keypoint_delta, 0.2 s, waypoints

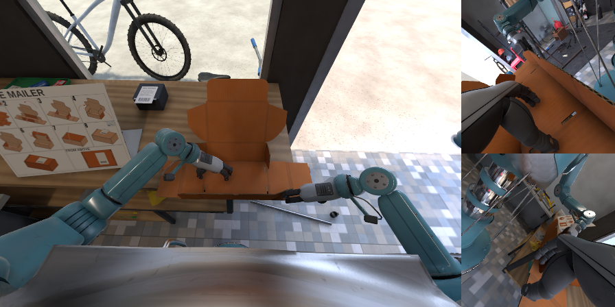R 224 565 182, -14 98 15, -99 -13 -2, 56, tips 15 11 124, 21 82 125, 4 82 125. L -62 577 269, 1 100 1, -100 1 2, 78, tips 15 1 124, 21 -92 125, 4 -93 125. Base. Head 1 57. Camera 593, 0 84 54, 100 0 0

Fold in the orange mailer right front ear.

R482486540504503481496502482t500500500i499500500m500501500 L498509500503500498494502498t500498500i500499500m500500501
